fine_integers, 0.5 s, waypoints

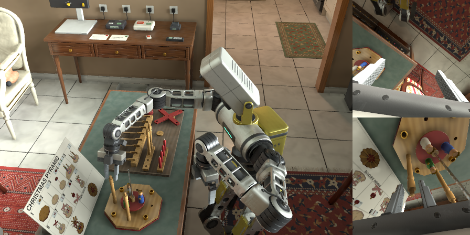R 609 -96 987, 19 29 -94, -85 53 -1, 32. L 311 230 1150, 0 0 -100, 0 100 0, 110. Base. Camera 657 1003 2097, -24 -76 -60, -95 32 -2
60884,-9563,98724,-13630,24695,2364,3235,31075,22965,115010,4,-31414,5,11000,0,0,0

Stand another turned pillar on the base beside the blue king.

54610,-16817,102223,-12580,25186,2248,3235,31058,22965,114983,5,-31415,3,11000,-25,-1,0
